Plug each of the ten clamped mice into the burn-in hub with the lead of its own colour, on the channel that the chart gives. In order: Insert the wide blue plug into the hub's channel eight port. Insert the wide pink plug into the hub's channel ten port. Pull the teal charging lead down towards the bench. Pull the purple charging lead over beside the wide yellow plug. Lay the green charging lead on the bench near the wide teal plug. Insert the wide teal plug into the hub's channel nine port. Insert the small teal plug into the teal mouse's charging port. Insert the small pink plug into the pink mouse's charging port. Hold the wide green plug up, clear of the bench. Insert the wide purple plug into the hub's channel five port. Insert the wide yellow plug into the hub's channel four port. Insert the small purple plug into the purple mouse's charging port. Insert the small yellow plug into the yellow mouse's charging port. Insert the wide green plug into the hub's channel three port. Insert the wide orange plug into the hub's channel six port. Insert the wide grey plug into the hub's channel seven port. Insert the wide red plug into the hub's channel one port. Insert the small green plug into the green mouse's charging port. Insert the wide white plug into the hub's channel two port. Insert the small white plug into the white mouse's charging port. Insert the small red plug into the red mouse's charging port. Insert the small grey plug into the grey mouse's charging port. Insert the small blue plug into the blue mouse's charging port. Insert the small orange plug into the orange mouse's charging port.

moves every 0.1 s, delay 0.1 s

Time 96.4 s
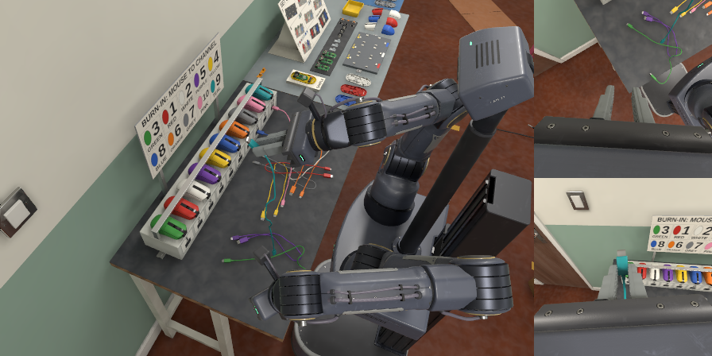C553 R499660388416550519522500597015e607657421 L506716330479591535585500552026e596665316

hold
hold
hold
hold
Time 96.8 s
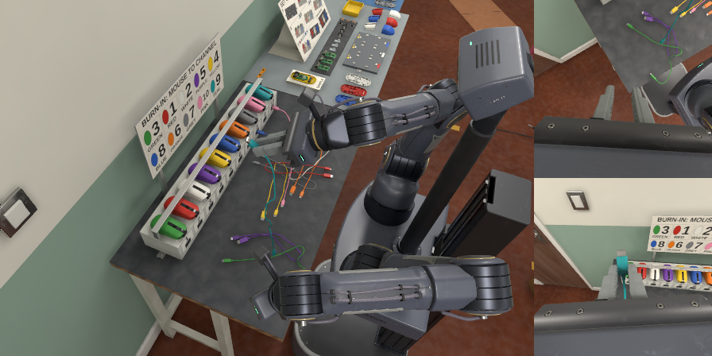C553 R499660388416550519522500597015e607657421 L506716330479591535585500552026e596665316

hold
R507500512500507500500
R514501523500515499500
R523503536499523497500
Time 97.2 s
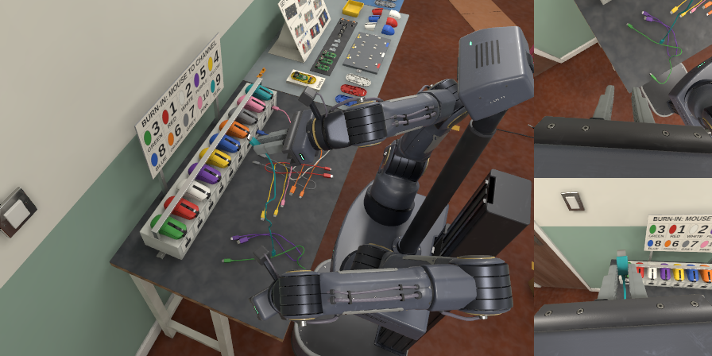C553 R500660391417550524528500596015e608657421 L506716330479591535585500552026e596665316

R529505546498529497500
R533505553498534497500
R534505556497536496500
R534505556496537496500
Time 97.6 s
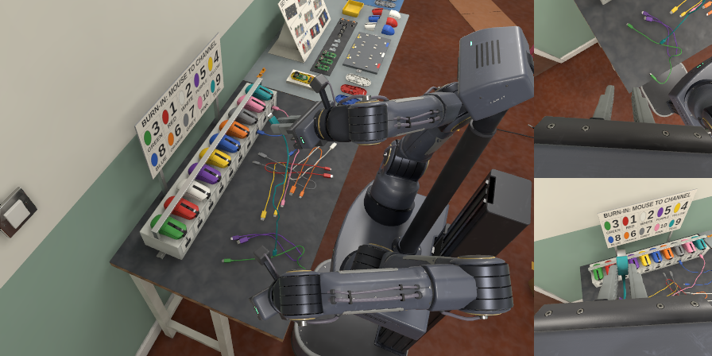C553 R511662409435554554564501577015e610657419 L506716330479591535585500552026e596665316

R535505558496537497500
R536505558496537498500
R535506556496536498500
R535508557496536498500
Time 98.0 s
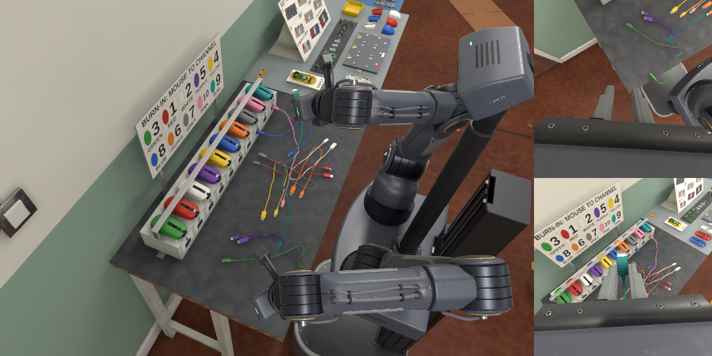C553 R525664432471560574593501536015e609658419 L506716330479591535585500552026e596665316

R533511554496532498500
R529519548497523499500
R525528540498514500500e517494515
R521535533499506500500e524494518
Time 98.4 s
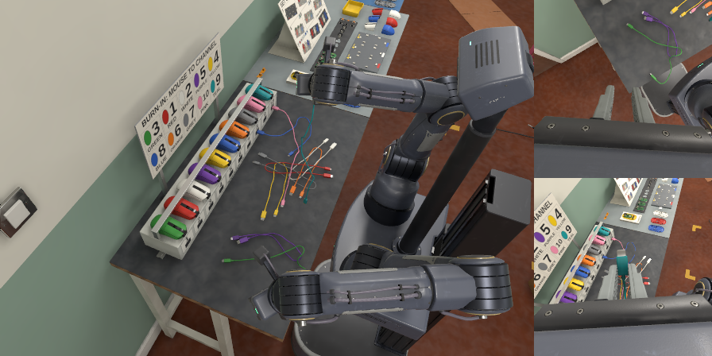C553 R537671453502564577600500498015e608656423 L506716330479591535585500552026e596665316

R519537530499502500500
R519539532497500500500
R521541537495500501500
R522542541494500501500
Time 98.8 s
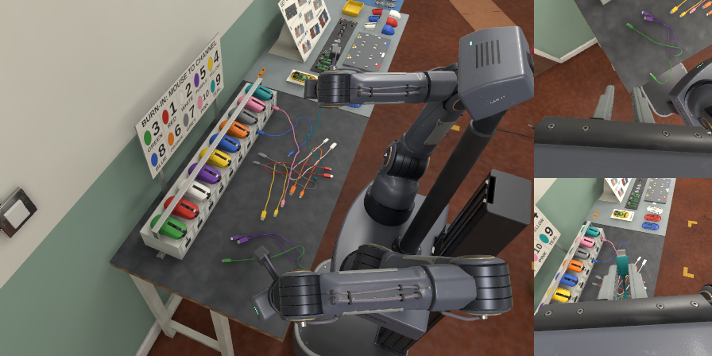C553 R544686466504566575600500494015e617654433 L506716330479591535585499552026e596665316

R521542542493500500500
R518545543492499500500
R514546544491498501500
R508545540492498500500e500521587
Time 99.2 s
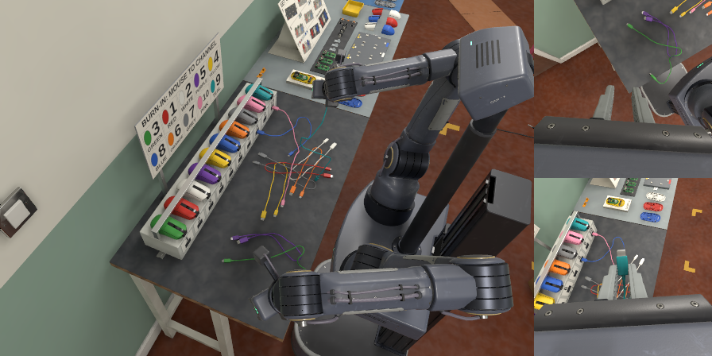C553 R552704483503573568600500495015e626654456 L506716330479591535585499552026e596665316

R503545539491498500500e499523570
R501544538491497500500e507520543
R500546540491494501500e511521537
R495548539491487500500e511525540
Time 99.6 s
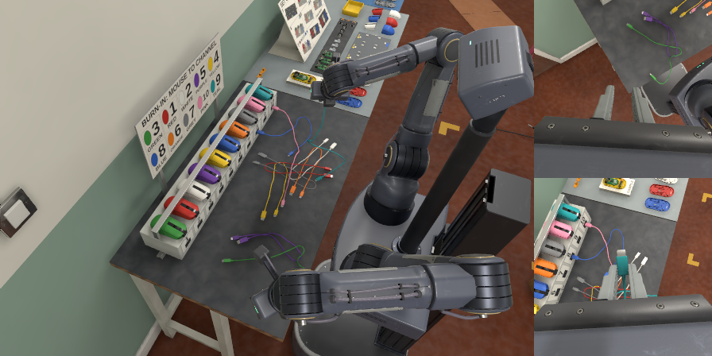C553 R553723499501581558600500499015e626662484 L506716330479591535585500552026e596665316

R489549539490481499500e510532545
R484550538490475499500e509539547
R481549537490472498500e508545548
R478548535491470497500e502549546
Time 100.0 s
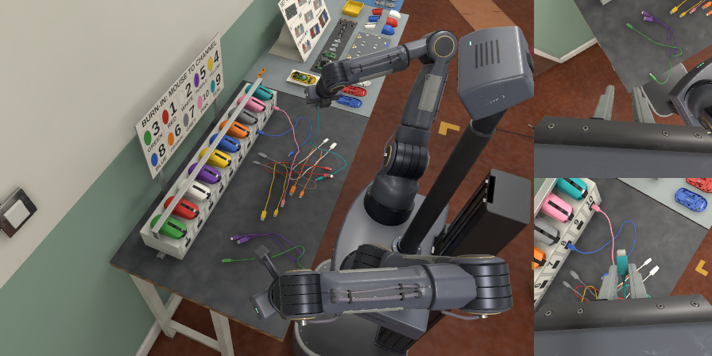C553 R548743515488589545596500527015e630674502 L506716330479591535585500552026e596666316

R474548534492469496500
R471547531493468496500e489558541
R467548530493467495500e481561538
R467545526495470495500e475553528
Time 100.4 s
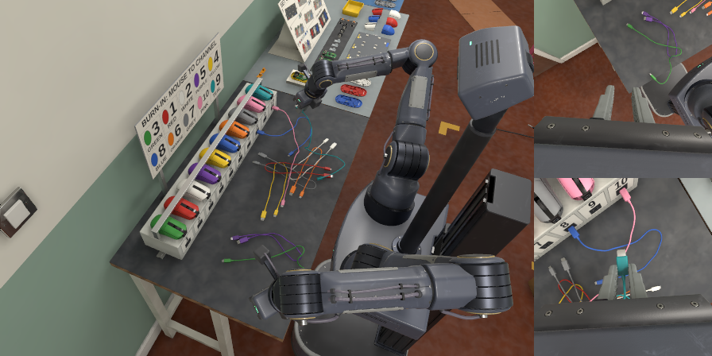C553 R537763528478594526576500565015e628696520 L506716330479591535585500552026e596665316

R467542524497473495500e471546520
R471536520498479497500
R476529515499486499500
R480523511500491500500
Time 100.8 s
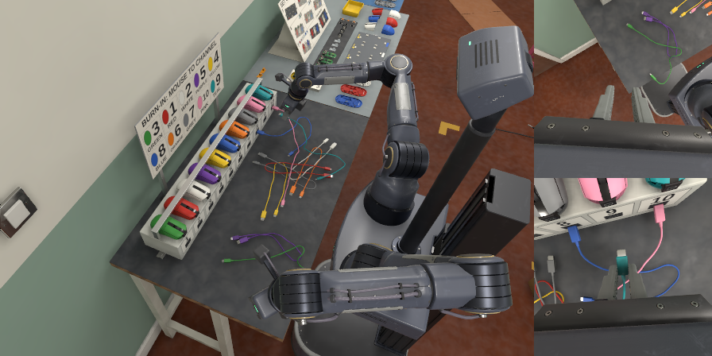C553 R524780538477597512550501587015e617716529 L506716331479591535585500552026e596666316

R483520509501493500500
R484518508501494500500
R486516507501495500500
R490510505
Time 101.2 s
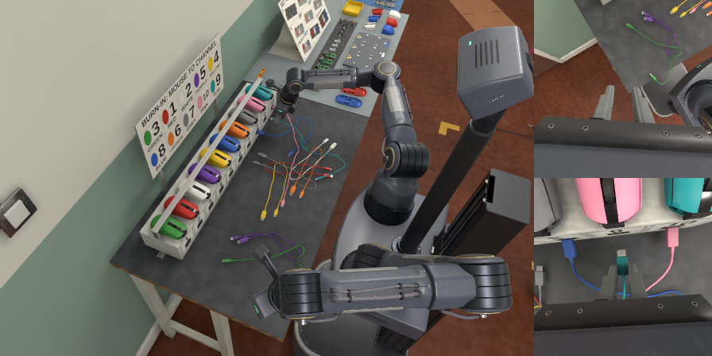C553 R517789541476597510541500591015e610724531 L506716330479591535585500552026e596666316

hold
hold
R501499499
hold
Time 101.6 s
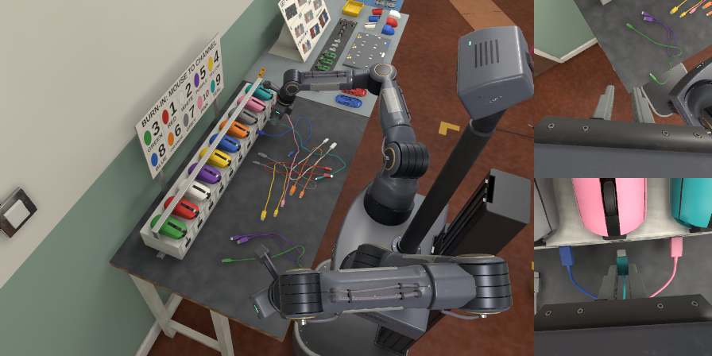C553 R515791542476596511539500592015e607726531 L506716330479591535585500552026e596666316

hold
hold
R501498499
hold
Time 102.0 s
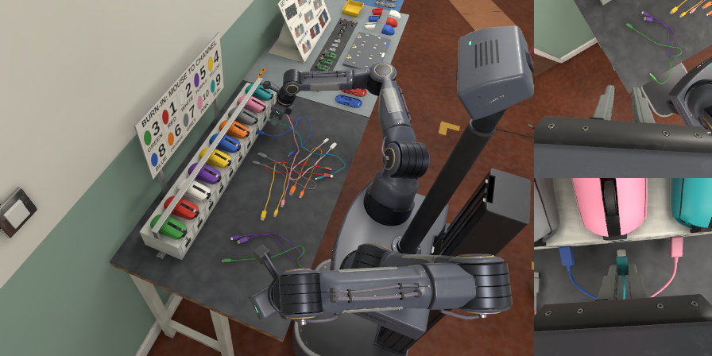C553 R515791542476596510539500592015e607726531 L506716330479591535585500552026e596666316

hold
R501499499
hold
R500499499
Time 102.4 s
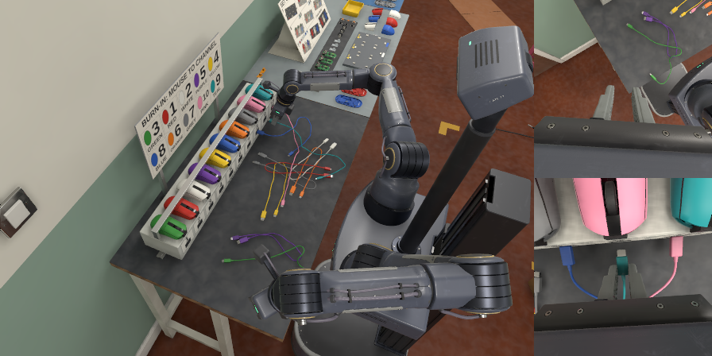C553 R515791542476596510539500592015e607726531 L506716330479591535585500552026e596666316

R497499500500499500500
R495499501
R495499501500499500500
R495499501
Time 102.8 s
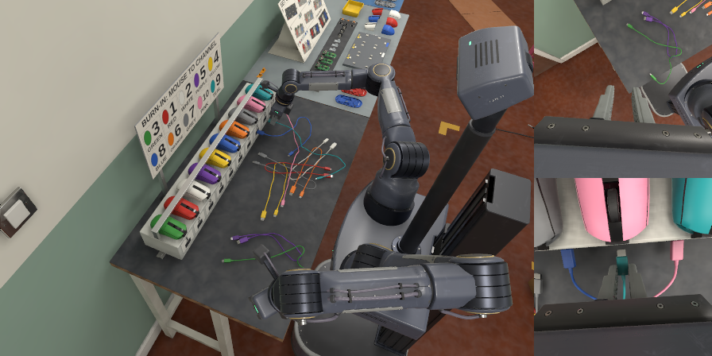C553 R514791542476597510539500592015e606726531 L506716330479591535585500552026e596666316

R495499501
R495499502
R495499502
R494499502
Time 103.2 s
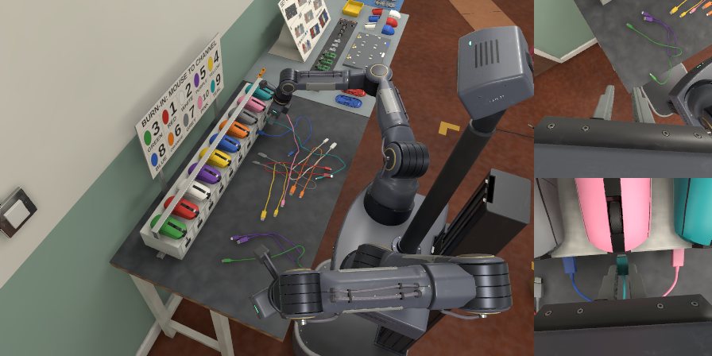C553 R512791543477597510538500592015e604727531 L506716330479591535585500552026e596666316

R493499502
R493499502
R492499503
R492499503
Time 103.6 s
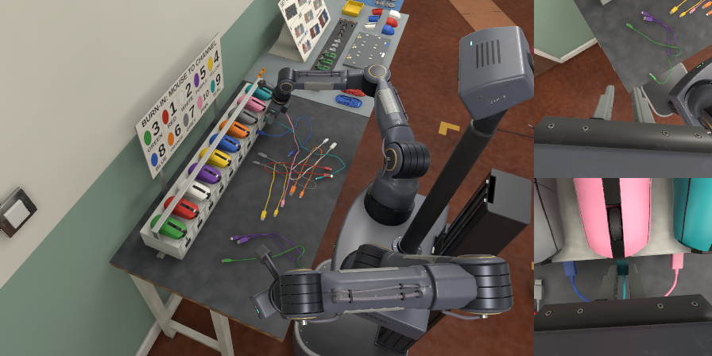C553 R511791543477597510538500592015e602727530 L506716330479591535585500552026e596666316

hold
R496499501
R500499499
R503499497
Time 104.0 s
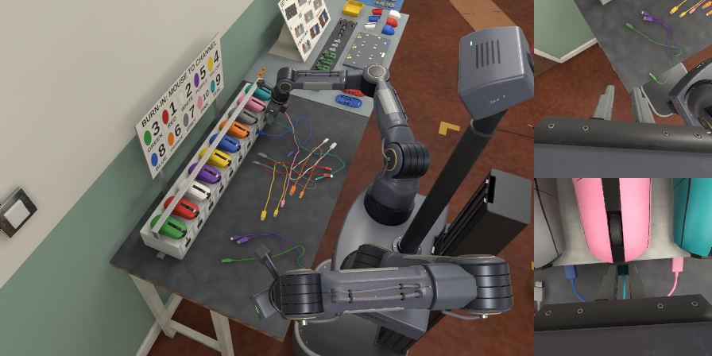C553 R510791544477597510538500592015e601728530 L506716330479591535585500552026e596666316

hold
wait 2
R501498499500500500500
hold
hold
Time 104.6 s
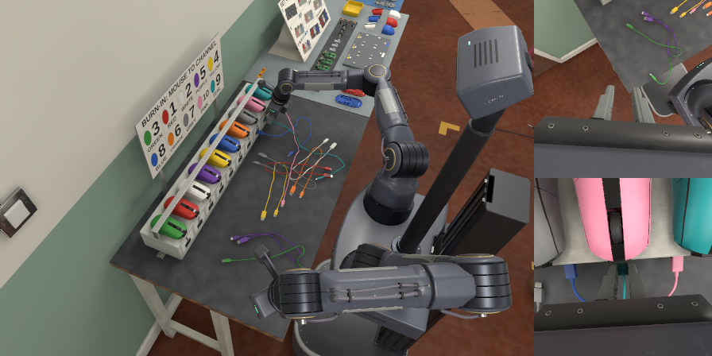C553 R510791544476596511539500592015e602727530 L506716330479591535585500552026e596666316

hold
R502499499500500500511
hold
hold
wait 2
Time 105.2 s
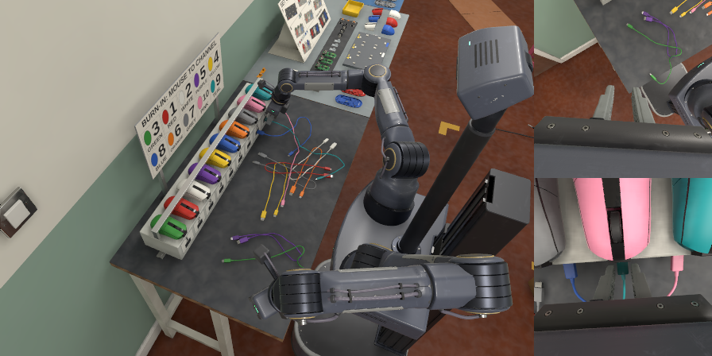C553 R511791544476596511539500592026e602727530 L506716330479591535585500552026e596666316

hold
R501497499
R507489495500499500500
R514479490
R519468479499497500500
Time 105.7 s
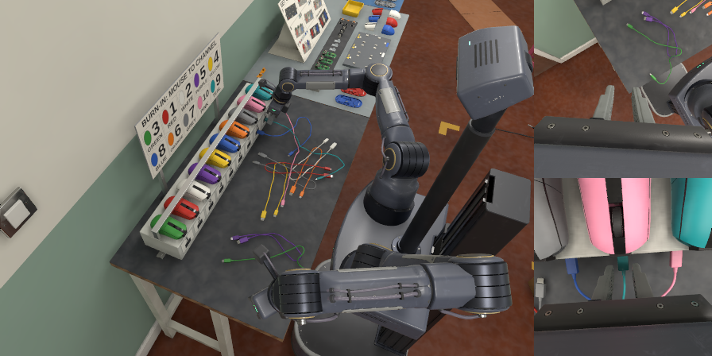C553 R512789543476597510538500592026e603726530 L506716331479591535585500552026e596666316

R518462467499494500496
R512461455499491500500
R507464448500489499500
R504466445499489499500
